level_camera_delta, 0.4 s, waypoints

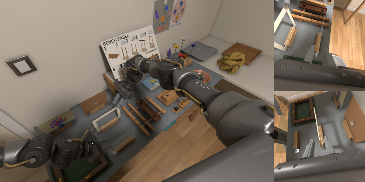R -121 626 474, -52 73 -44, -64 1 77, 30. L -139 626 237, 53 73 43, 64 0 -77, 30. Base. Camera 784, 0 73 68, 100 0 0

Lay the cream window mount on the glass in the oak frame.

R500500500 L522533519500500500499 B500500500
